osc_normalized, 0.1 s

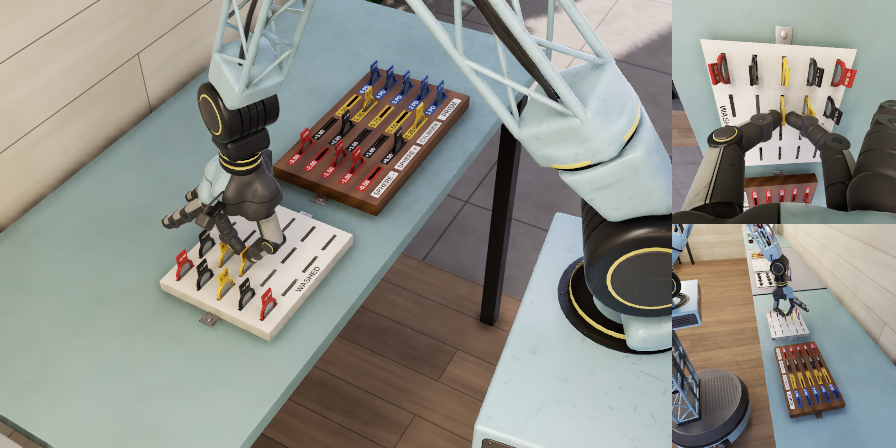R 611 -45 69, 10 -2 -99, 98 -14 10, 3, tips 0 -15 175, 30 122 160, 0 12 178, -30 125 157. Camera 69 738 996, 32 -65 -69, -91 -41 -4

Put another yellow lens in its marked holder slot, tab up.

[0.001, 0.000, 0.005, 0.000, 0.000, 0.000, 1.00, 0.000, 0.000, 0.000, 0.000, 0.000, 0.000, 0.000, 0.000, 0.000, 0.000, 0.000, 0.000]
